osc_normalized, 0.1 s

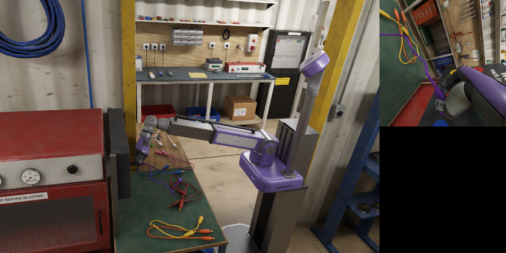R 833 42 291, 52 2 -85, -1 100 2, 16, tips 14 31 122, 24 63 123, 7 62 122, -8 29 64, -17 31 56. Base. Camera 973 1306 1157, -28 -85 -45, -96 28 8

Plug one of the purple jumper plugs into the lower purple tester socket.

[0.010, 0.001, 0.002, 0.000, 0.000, 0.000, 0.99, 0.000, 0.000, 0.000, 0.000, 0.000, 0.000, 0.000, 0.000, 0.000, 0.000, 0.000, 0.000, 0.000, 0.000, 0.000, 0.000, 0.000, 0.000]
